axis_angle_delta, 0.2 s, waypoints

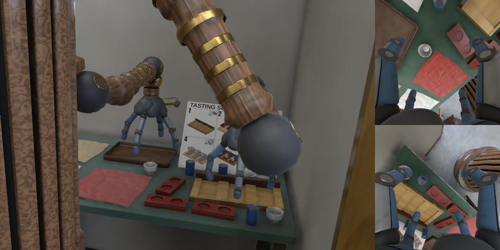R 407 -415 161, 0 0 -100, -15 99 0, 162, tips 0 -93 179, 89 0 179, 0 89 179, -89 0 179. L 587 -23 162, 0 0 -100, 0 -100 0, 195, tips 0 110 179, 110 0 179, 0 -110 179, -110 0 179. Base. Camera -587 -576 617, 91 31 -28, 34 -94 6

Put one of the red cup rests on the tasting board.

right position: 0.5 1.1 0.0; rotation: -0.02 -0.07 1.00 6.0; gripper: 14.7; thumb: 0.0 0.7 0.0; index: -1.1 0.0 0.0; middle: 0.0 -1.1 0.0; ring: 1.1 0.0 0.0
left position: 0.0 0.0 0.0; rotation: -0.81 -0.57 0.10 0.1
